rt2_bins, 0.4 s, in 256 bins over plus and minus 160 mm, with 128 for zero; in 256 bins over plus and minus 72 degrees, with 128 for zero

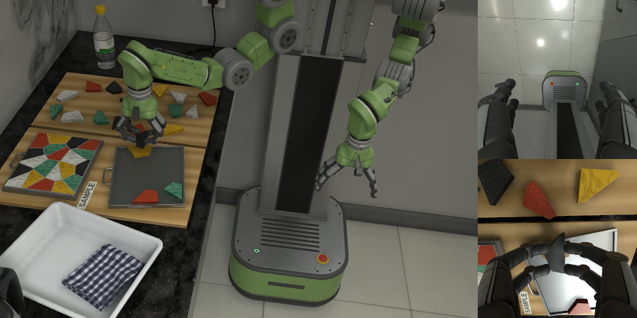R 327 -490 59, 0 -1 -100, 0 100 -1, 18, tips 19 -17 130, 18 16 130, -18 17 131, -18 -19 131. L 381 77 26, 0 0 -100, 0 -100 0, 126, tips 18 74 147, 18 -74 147, -18 -74 147, -18 74 147. Base. Camera 1406 -172 978, -75 -3 -66, -10 99 7

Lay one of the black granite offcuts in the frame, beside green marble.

0 178 189 128 128 128 140 249 128 128 128 128 128 128 128 128 128 128 128 128 128 128 128 128 128 128 0 128 128 128 128 128 128 128 128 128 128 128 128 128 128 128
